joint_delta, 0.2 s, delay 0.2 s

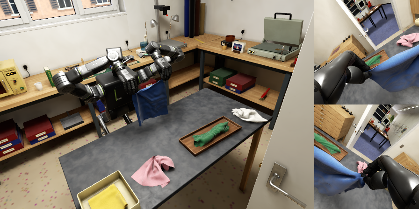R joints 150 33 -90 108 92 -88 77, 448 -73 313, 20 5 -98, 98 -1 20, 0, tips 12 45 122, 23 52 125, 3 55 127, -13 47 122, -27 49 109. L joints 142 45 -80 112 88 -94 69, 449 145 311, 21 -5 -98, -98 0 -21, 0, tips 16 -43 124, 22 -52 126, 5 -45 125, -13 -47 122, -28 -49 110. Torso joints 178. Base. Camera 1313 -498 823, -70 47 -54, 59 80 -8

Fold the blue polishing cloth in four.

R500500500500499499499500t507527485i496483492m502487494r500501500l500501500 L499501500500500502499500t503466481i497522490m500508495r500500500l500500500 B500500500
